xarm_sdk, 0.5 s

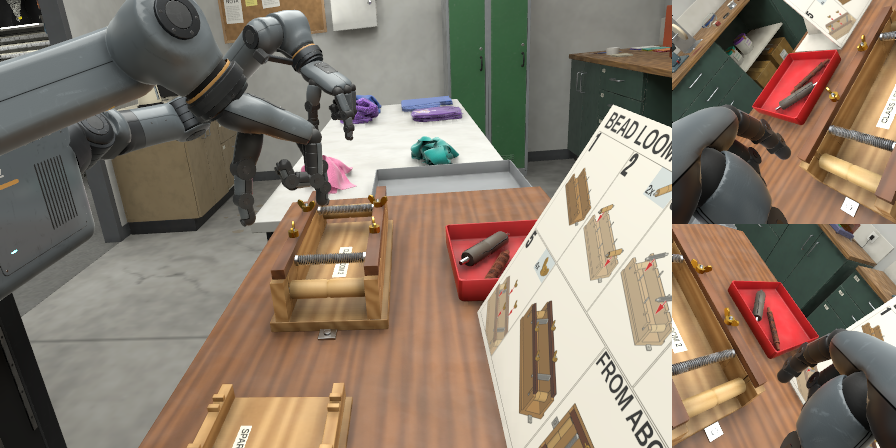R 552 -145 195, 0 0 -100, 87 49 -1, 53, tips 16 -1 123, 28 93 125, 6 44 74, -13 41 66. L 553 314 195, -1 0 -100, -85 52 1, 52, tips 17 0 124, 28 -92 125, 6 -44 75, -13 -40 66. Camera 686 -702 370, -14 93 -34, 99 11 -10
right.set_servo_cartesian([552.4, -144.9, 194.9, -179.7, 0.1, 119.2])
right.set_gripper_position(466)
right.move_thumb(16.5, -0.9, 123.5)
right.move_index(27.8, 92.9, 124.8)
right.move_middle(5.6, 43.7, 74.4)
right.move_ring(-13.1, 40.5, 66.5)
left.set_servo_cartesian([553.1, 314.3, 194.8, 179.7, -0.3, -121.3])
left.set_gripper_position(462)
left.move_thumb(16.5, 0.4, 123.6)
left.move_index(27.7, -92.4, 125.2)
left.move_middle(5.6, -44.1, 74.8)
left.move_ring(-13.1, -40.0, 66.2)

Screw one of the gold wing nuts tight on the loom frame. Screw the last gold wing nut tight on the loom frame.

finish()
